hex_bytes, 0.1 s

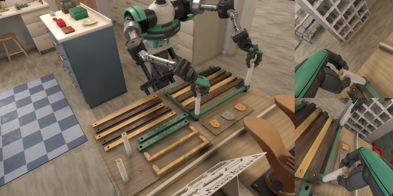R 184 649 761, -1 100 1, 93 1 36, 17, tips 15 31 124, 23 62 125, 6 62 125, -10 41 64, -21 39 58. L 523 649 972, 1 100 1, -96 1 -27, 16, tips 15 -31 123, 23 -62 124, 5 -62 124, -10 -40 63, -21 -40 57. Base. Camera 839, -7 65 76, 99 11 0

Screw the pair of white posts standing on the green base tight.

80380380580180AA33FBE8008008008077EB7FD8027DB8018008007E98018037F08008008007FB7EBA2EFE7800800800800800800800800800800800800800800800800800800
